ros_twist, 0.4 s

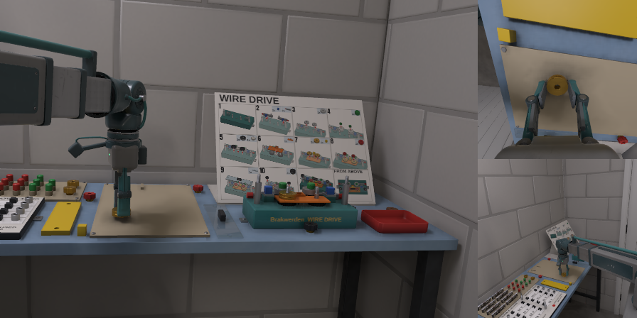R 598 -273 28, 0 0 -100, 98 18 0, 38. Base. Camera -416 -306 331, 96 -20 -19, -19 -98 6

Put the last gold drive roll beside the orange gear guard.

twist: {linear: {x: -0.002, y: -0.075, z: 0.180}, angular: {x: 0.00, y: 0.00, z: 0.35}}
gripper: {position: 0.033}
cmd_vel: {linear: {x: 0.000, y: 0.000}, angular: {z: 0.000}}
